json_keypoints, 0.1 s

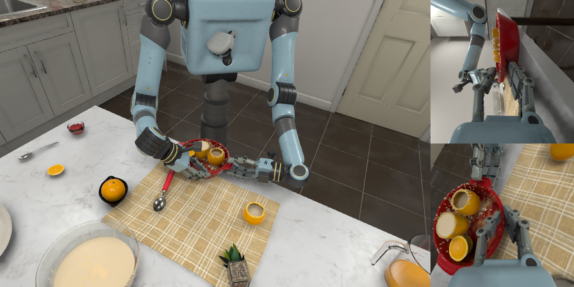R 453 -174 804, 3 70 -71, 94 -26 -21, 5. L 431 -73 804, -52 -84 -12, 9 9 -99, 26. Camera 1028 -346 1454, -72 25 -65, 27 96 7
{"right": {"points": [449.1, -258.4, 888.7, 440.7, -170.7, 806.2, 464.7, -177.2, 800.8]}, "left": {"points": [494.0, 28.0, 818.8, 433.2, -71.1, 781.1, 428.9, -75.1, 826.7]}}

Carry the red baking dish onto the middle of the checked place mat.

{"right": {"points": [448.8, -258.7, 889.4, 443.2, -171.3, 806.8, 462.1, -176.5, 802.5]}, "left": {"points": [492.8, 27.5, 819.1, 432.0, -72.0, 783.4, 427.9, -75.5, 826.0]}}
